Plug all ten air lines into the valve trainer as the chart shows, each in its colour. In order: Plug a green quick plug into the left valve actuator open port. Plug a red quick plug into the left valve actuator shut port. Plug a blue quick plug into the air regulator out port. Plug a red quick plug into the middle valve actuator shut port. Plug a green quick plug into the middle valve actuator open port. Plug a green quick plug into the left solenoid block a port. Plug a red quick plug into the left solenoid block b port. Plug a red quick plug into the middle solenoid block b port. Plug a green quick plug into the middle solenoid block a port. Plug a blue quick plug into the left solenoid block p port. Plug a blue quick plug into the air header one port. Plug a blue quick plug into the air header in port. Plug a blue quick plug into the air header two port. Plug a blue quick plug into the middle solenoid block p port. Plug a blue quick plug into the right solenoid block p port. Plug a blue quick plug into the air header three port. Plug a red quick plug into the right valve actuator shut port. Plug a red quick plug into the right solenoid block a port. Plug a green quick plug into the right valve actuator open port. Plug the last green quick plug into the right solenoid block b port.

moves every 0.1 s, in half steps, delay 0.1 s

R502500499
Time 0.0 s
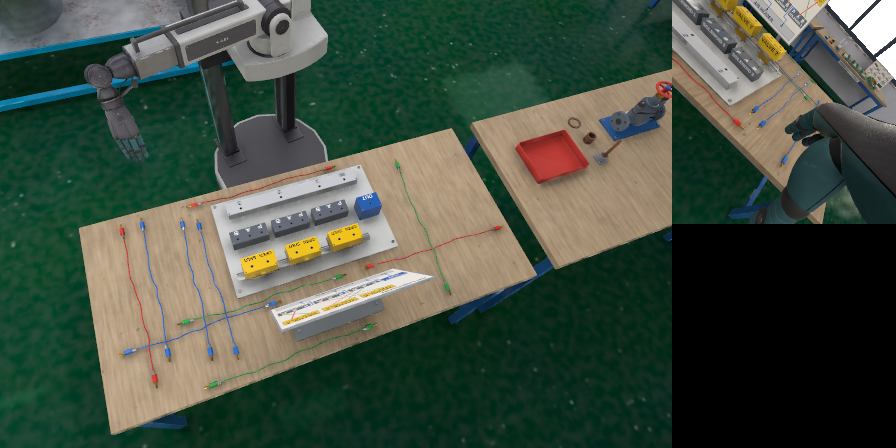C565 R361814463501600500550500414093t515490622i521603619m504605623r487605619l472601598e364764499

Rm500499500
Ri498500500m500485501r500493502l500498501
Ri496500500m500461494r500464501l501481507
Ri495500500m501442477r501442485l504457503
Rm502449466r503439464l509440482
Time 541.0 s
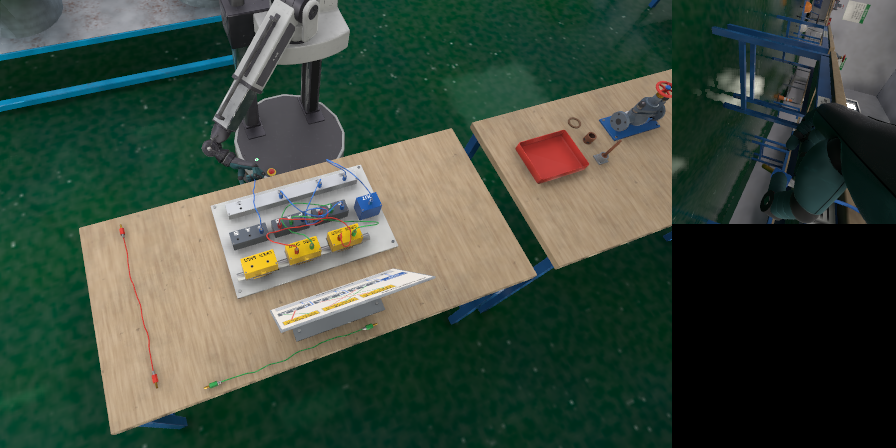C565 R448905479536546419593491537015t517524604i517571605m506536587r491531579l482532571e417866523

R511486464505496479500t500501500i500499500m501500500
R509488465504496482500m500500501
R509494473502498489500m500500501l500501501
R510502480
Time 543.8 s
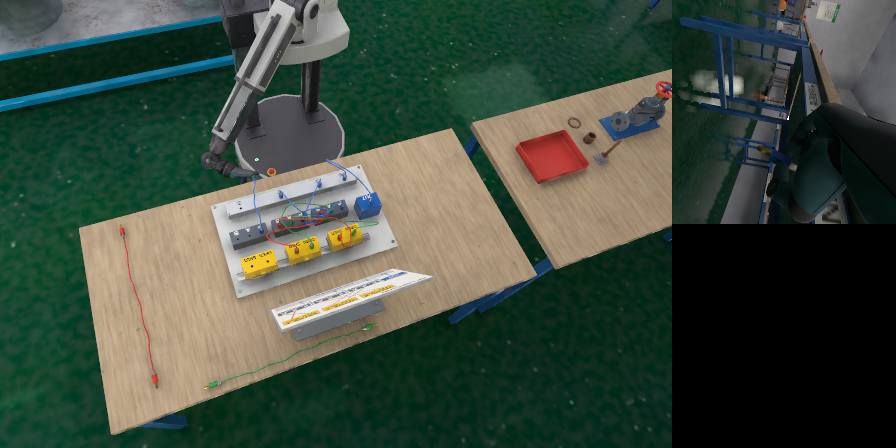C565 R451904470544543421590478538000t518535605i519558604m507533579r492530572l483531563e416870513

R501494497m500499496r500499496l501500496e498494501
R501478497m500499496r500499496l501500497e498478501
R501462497i501495498m500499496r500500496l500500498e498462501
R500452500e500452500
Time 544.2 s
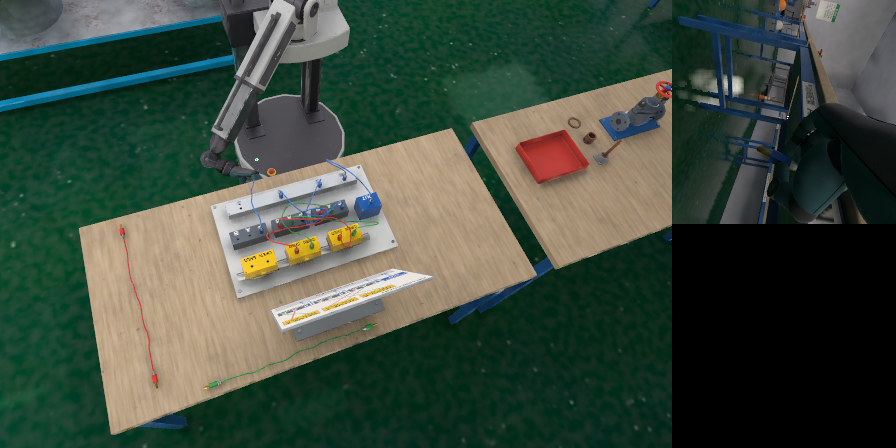C565 R451899470544543421590478538000t518535605i519558604m507531574r492528567l483531558e416865513

R500450500m500500497r500500497e500450500
R502454499
Rm500501498r500500497e502476499
R501492497
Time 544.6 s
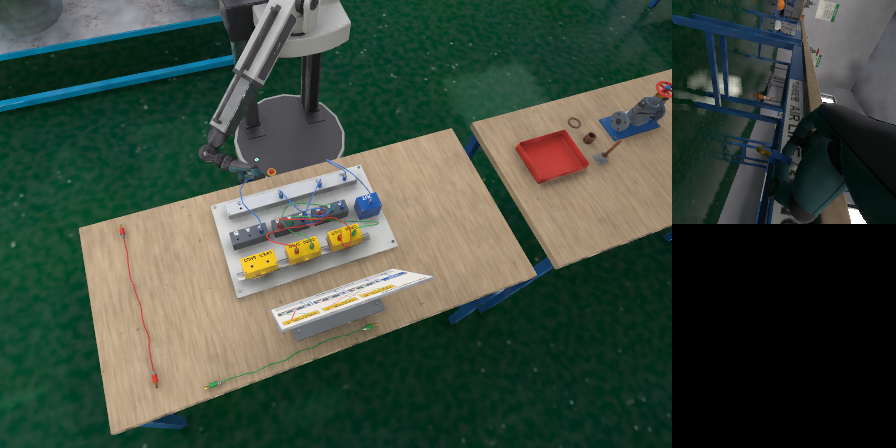C565 R451891470544543421590479538000t518535605i519558604m507532571r492528565l483531557e416857513

Re499498498
R499498498e499496498
R502488499t500504496l501500500e500486500
R502488499m500500499e498484501
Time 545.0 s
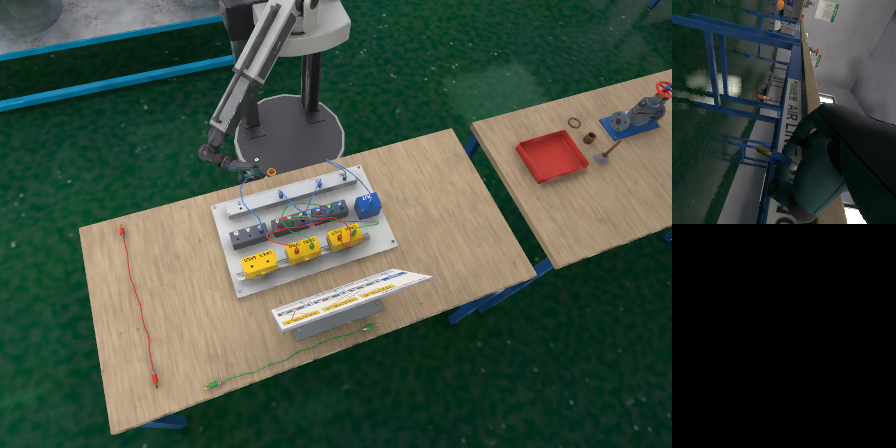C565 R451889470544543421590478538000t518535605i519558604m507532571r492529565l483531557e416856513

hold
hold
Rt500504496i501494497
hold
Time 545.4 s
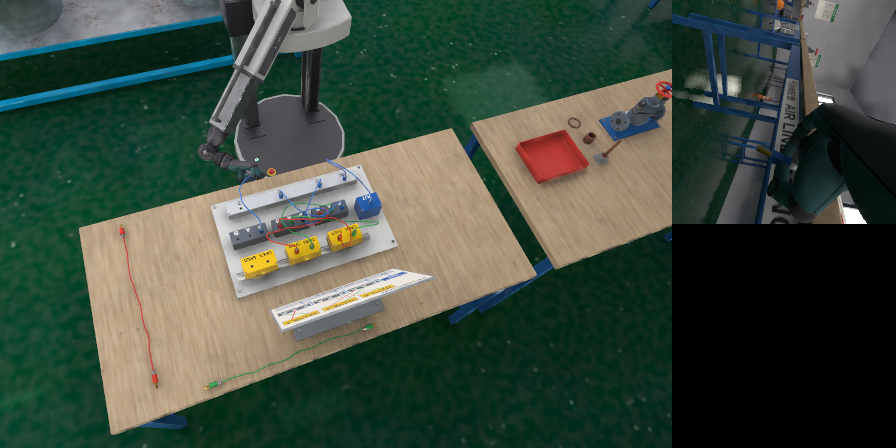C565 R451889470544543421590478538000t518536605i519558604m507532570r492529565l483531557e416855513

R500498500t500505496
R499486503
R496468508
R496448512
R493434515498500501500
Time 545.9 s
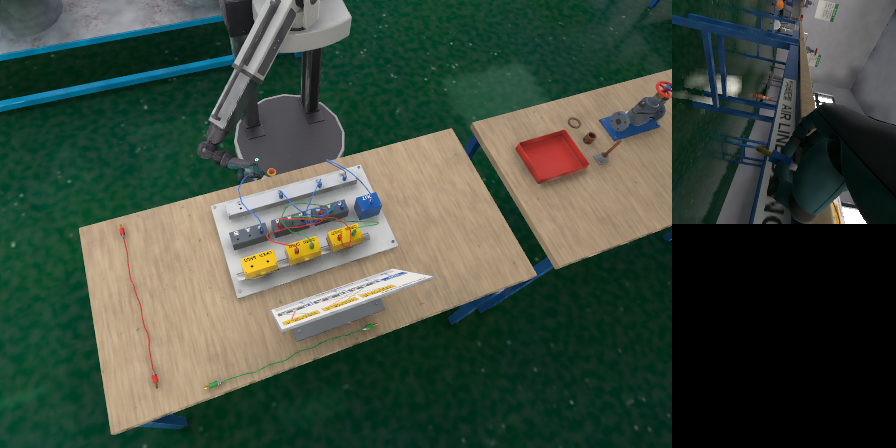C565 R450884471544543421590478538000t518536605i519558604m507532570r492529565l483531557e416849515

R492420513
R490408508497500503500t500506495
R491404499494500506500i501493496
R491404486492502507500t500507494i501492495
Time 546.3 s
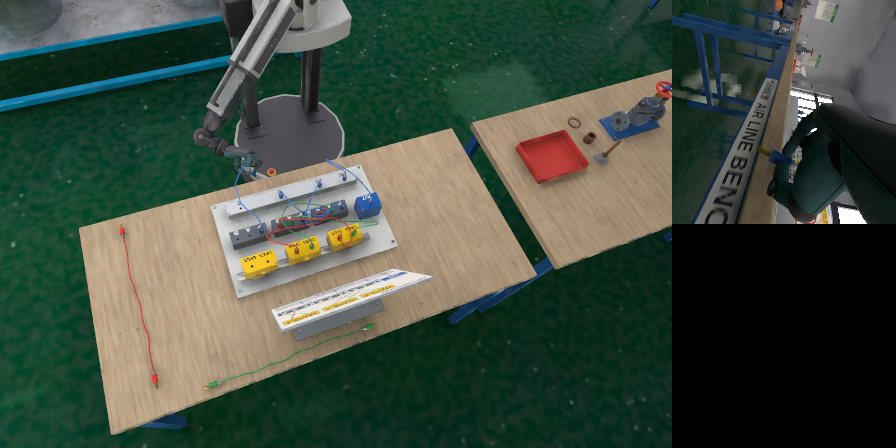C565 R448867474543543420590481538000t518536605i519558604m507532570r492529565l483531557e415832518

R491408469490502508500t500508494i501491495
R492414454489502510500
R492428437487504511500
R491442422485504512500i502492495
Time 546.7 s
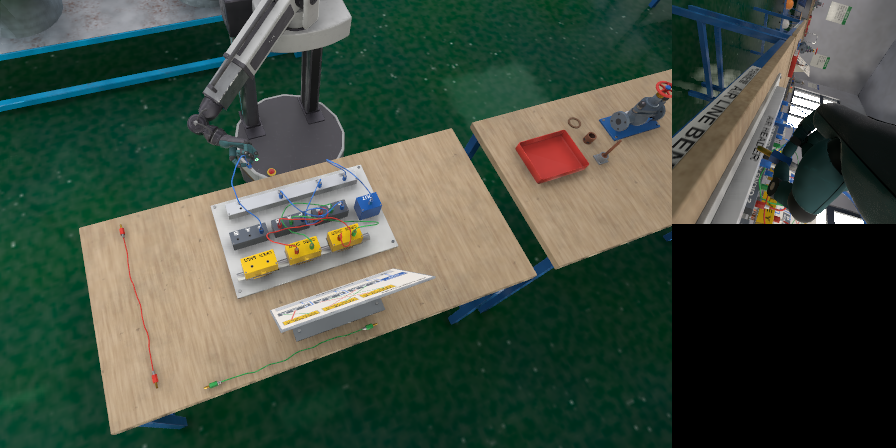C565 R446848467539540417592490538000t518536605i519558604m507532570r492529565l483531557e415816513

R493458411485504512500
R494472407487504511500
R495488404491504510500
R495502404494502506500
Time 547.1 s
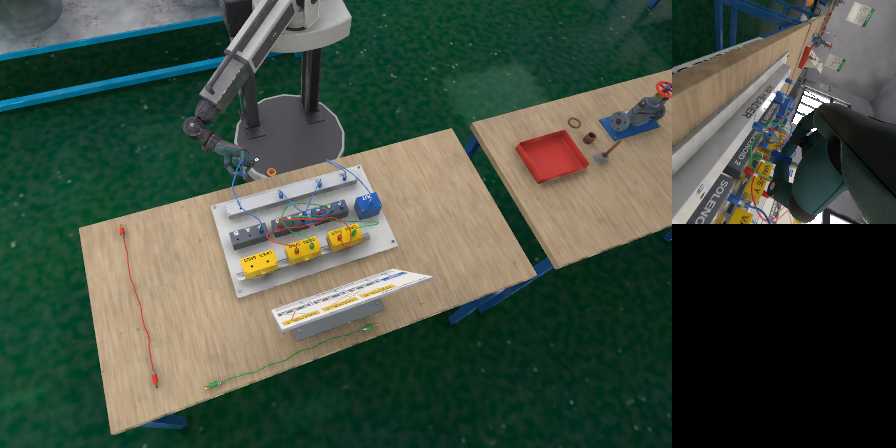C565 R444839448534535413593501537000t518536605i520558604m507532570r492529565l483531557e415810498

R496514412
R496522429
R499530449
R501532468
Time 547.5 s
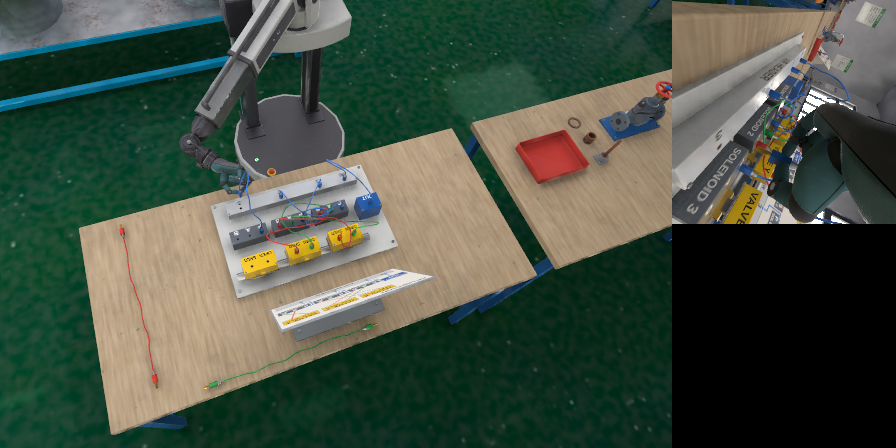C565 R443842431533535412593504536000t518536605i520558604m507532570r492529565l483531557e413813483

R500522483
hold
R501502497
hold
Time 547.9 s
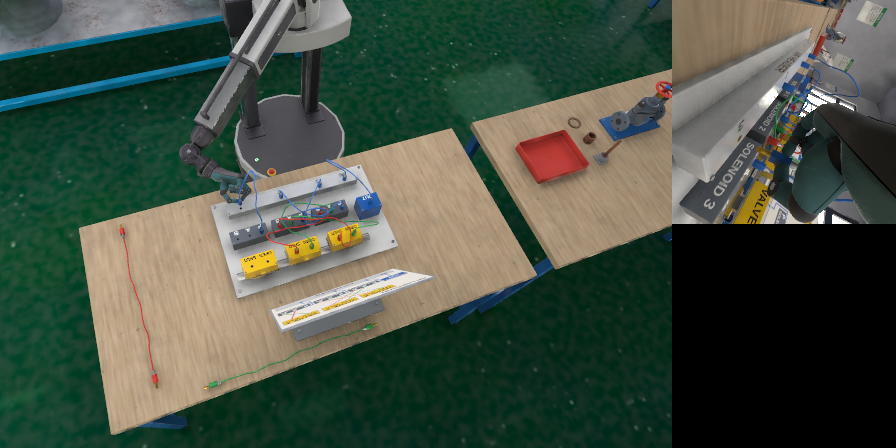C565 R442846428533534412593504536000t518536605i520558604m507532570r492529565l483531557e413816481

hold
hold
hold
hold
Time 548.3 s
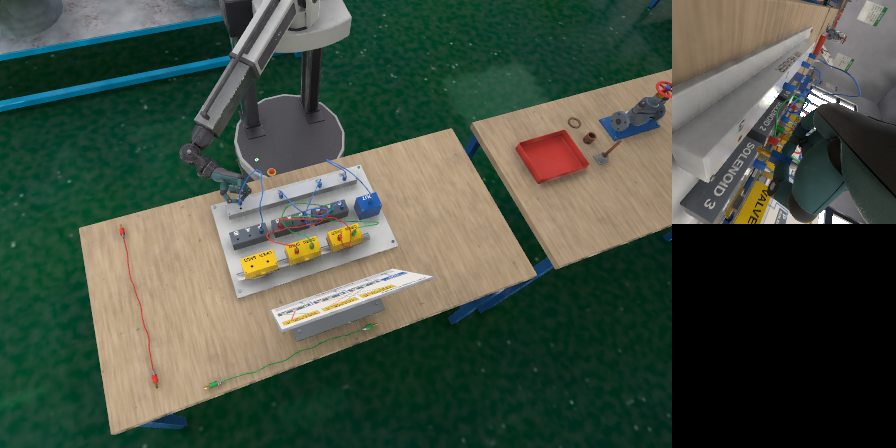C565 R442846428532534412593504536000t518536605i520558604m507532570r492529565l483531557e413816481

hold
R500508500501500497500
R498516501501500496500
R498520501502500495500
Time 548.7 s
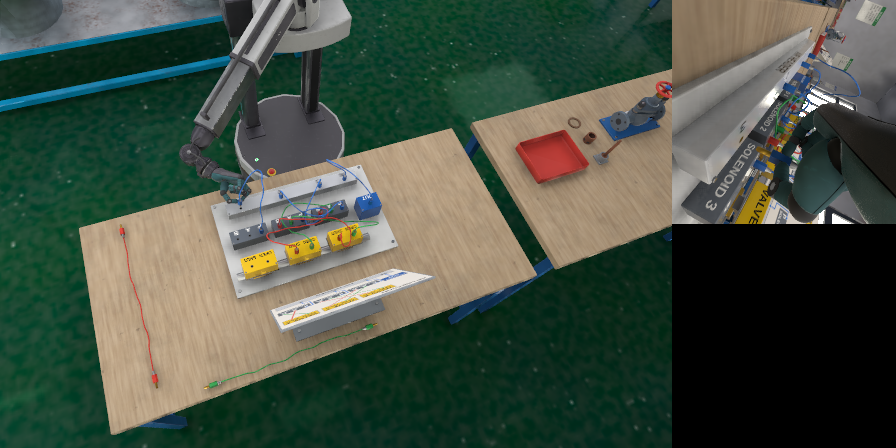C565 R442848428533534412593502536000t518536605i520558604m507532570r492529565l483531557e413818481

R498518501502500495500
R500516500
R501512497t501509493i501492496
R501510497
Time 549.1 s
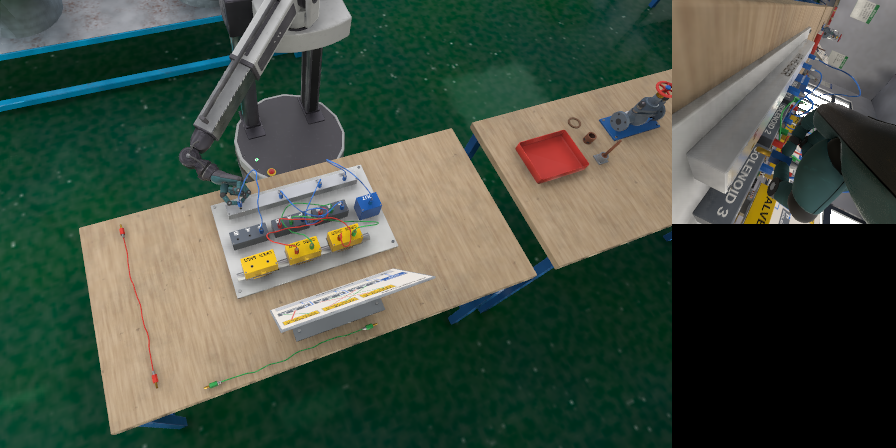C565 R442851429534534412593500536000t518536605i520558604m507532570r492529565l483531557e412822481

R502510499
R500510500
R500510500
R502508499
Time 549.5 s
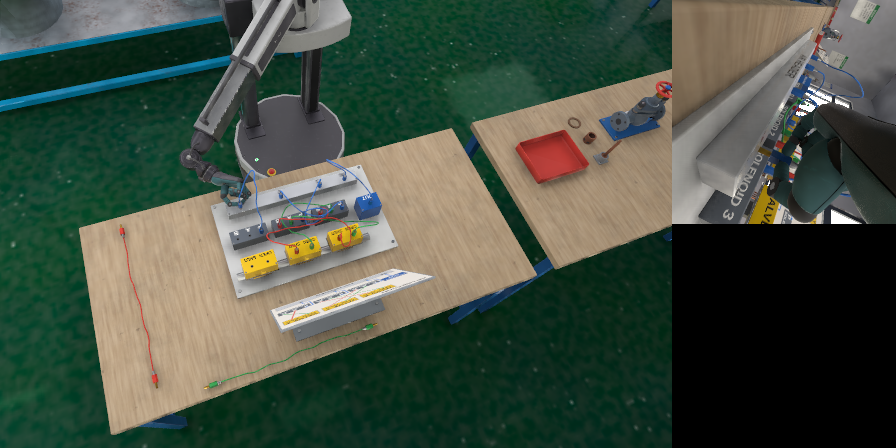C565 R442853429534534412593500536000t518536605i520558604m507532570r492529565l483531557e412823481

R502508499
hold
hold
R501504497t501509495i501489494
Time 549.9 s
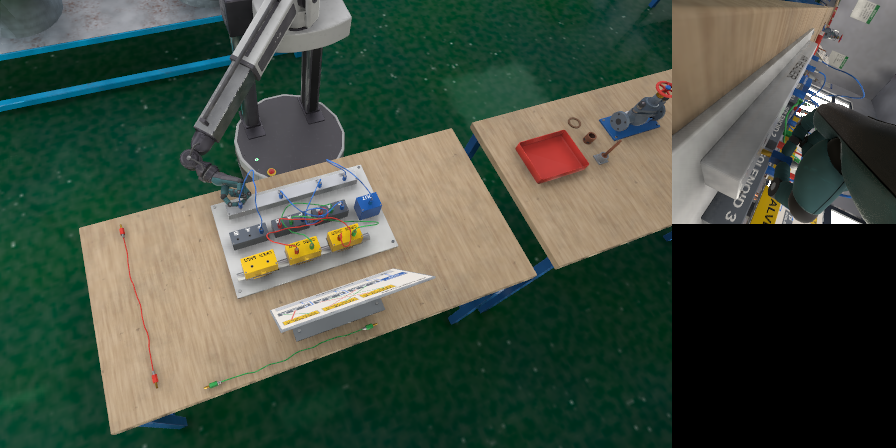C565 R442854429534534412593500536000t517536605i520558604m507532570r492529565l483531557e412824481

hold
hold
hold
R501506497t502512492i503489493m500501501
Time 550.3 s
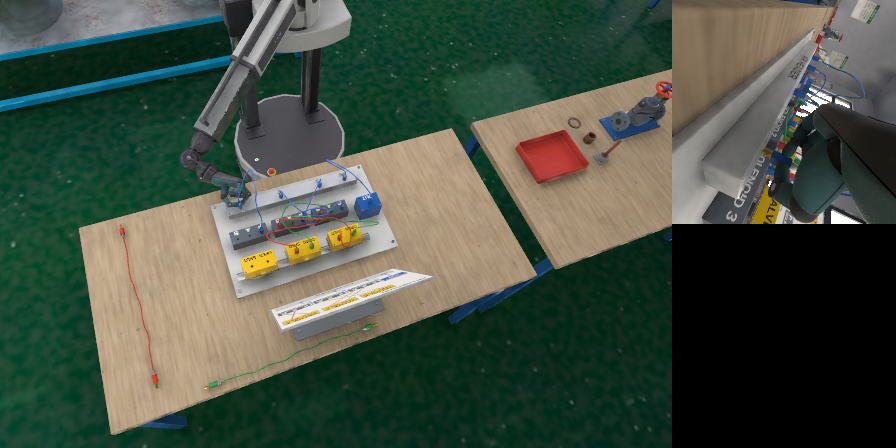C565 R442854429534534412593500536000t517535606i519557604m507532570r492529565l483531557e412824481

R501512497t503518487i504484488l501500501
R502514499t503520486i504482487
R504512499i504482486
R501514497t503520485
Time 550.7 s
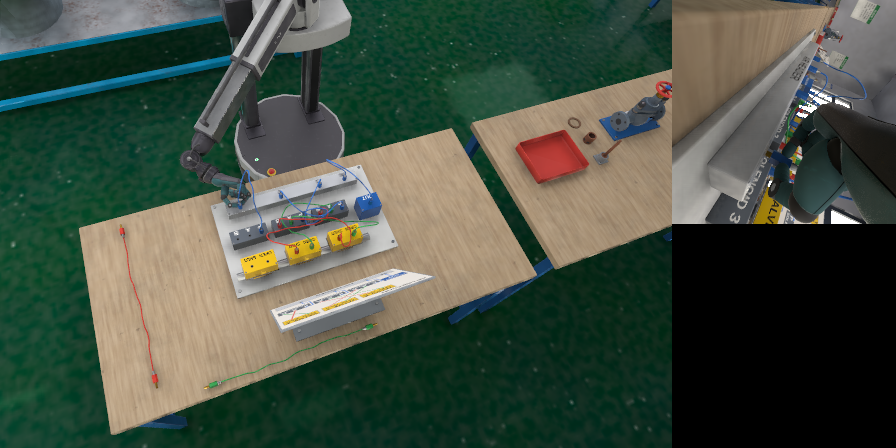C565 R442855429534534412593500536000t517535606i519557604m507533571r492529565l483531557e412825481

R501516497t503521485i504482486m500500499
R501518497
R501518497
hold
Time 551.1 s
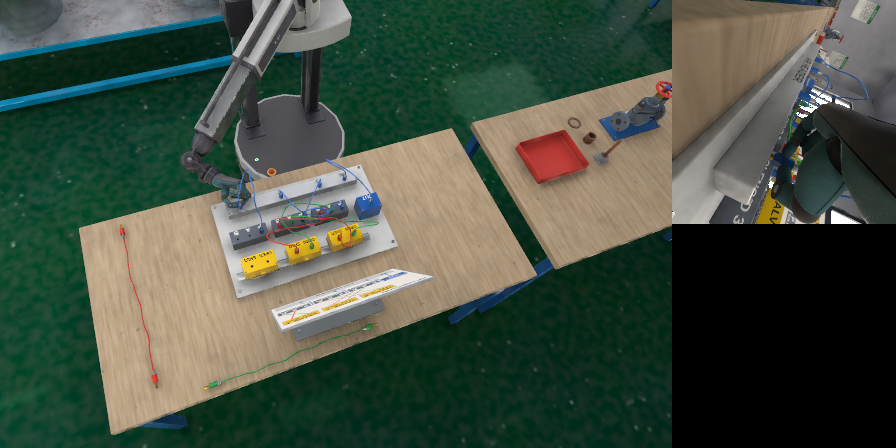C565 R442857429534534412593500536000t514535606i519557604m507533570r492529565l483531557e412827481

hold
R501500497
R503492497
R503490497
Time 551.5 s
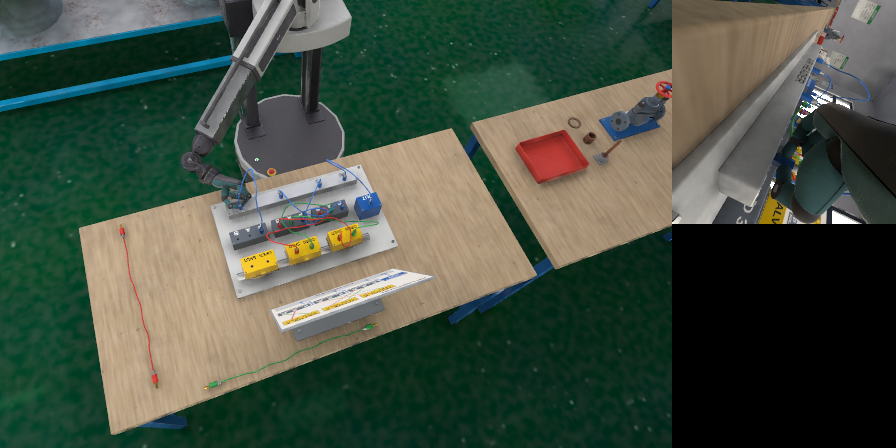C565 R442857429534534412593500536000t515535606i519557604m507533570r492529565l483531557e412827481

R501490497
hold
hold
hold
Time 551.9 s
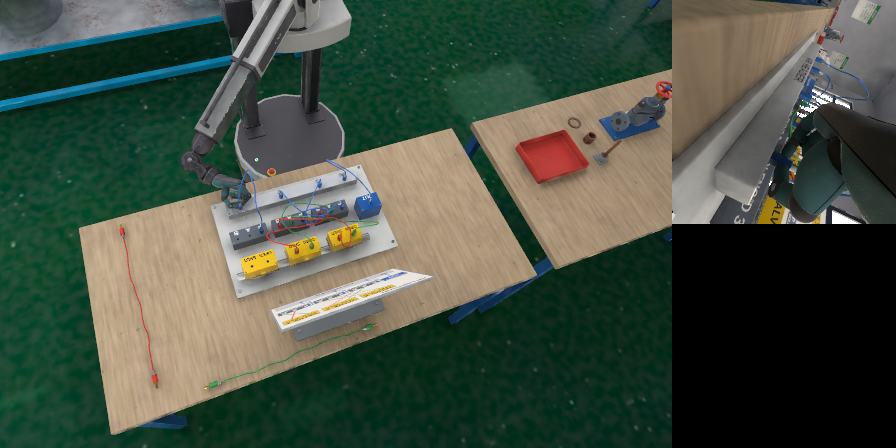C565 R442857429534534412593500536000t517535606i520556603m507533570r492529565l483531557e412826481

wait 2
Rt503521484
Rt503518487i503486489m500500502r500501500l500500502
Rt502508494i501497497m500501508r500501506l500500505
Rt501496497i499508501m500501513l500501511
Rt500493499i498511502m500502512r499502511l500501508
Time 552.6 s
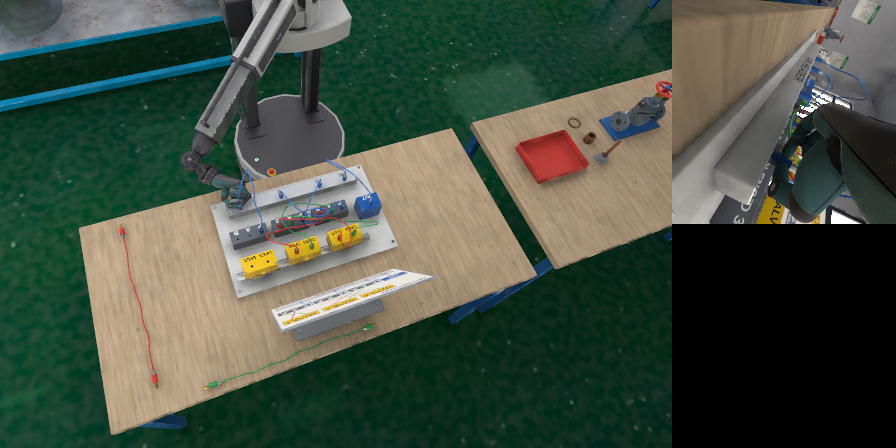C565 R442856429534534412593500536000t518535606i520557603m507533575r492529568l483531560e412826481

Rt499491501i498512503m499503509
Rt499495500i498506501r499501504l500500502
Rt500499499i500501500r500501502l499501505
Ri500499500
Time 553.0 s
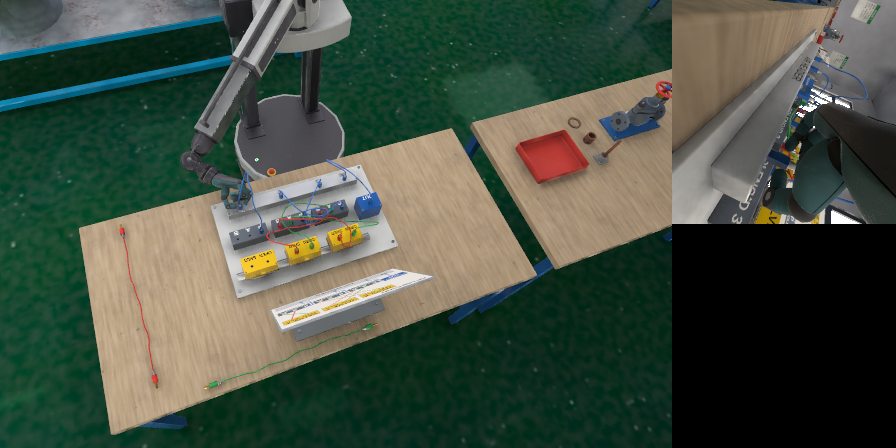C565 R442856429534534412593500536010t517527605i517569605m506536586r491531577l483531567e412826481

R499498504l500501502
R496496512l500501501
R493490522
R489484529l500500501
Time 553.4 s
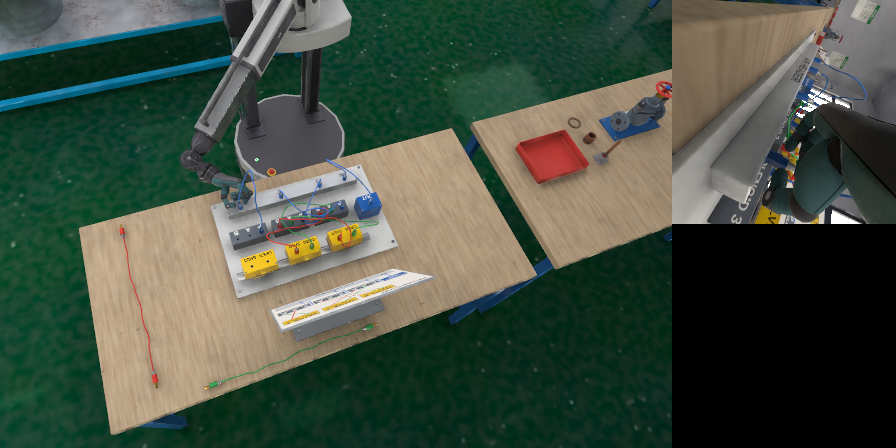C565 R441855431534534412593500536009t518528604i518568605m506536586r492532578l482532570e411825484

R489476534
R487470534
R490476525
hold
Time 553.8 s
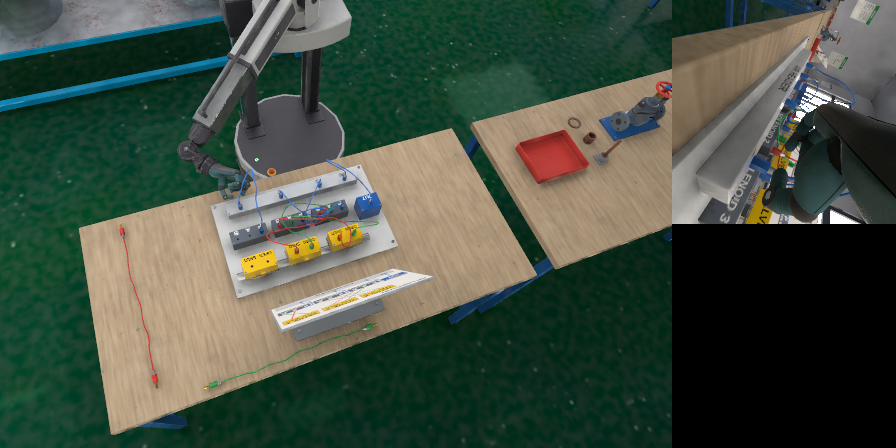C565 R438850438534534412593500536009t518528604i518568605m506536586r492532578l482532570e409820490

R502498499
hold
R502500499i500499500
R493494505500502500500t500504500i500496499
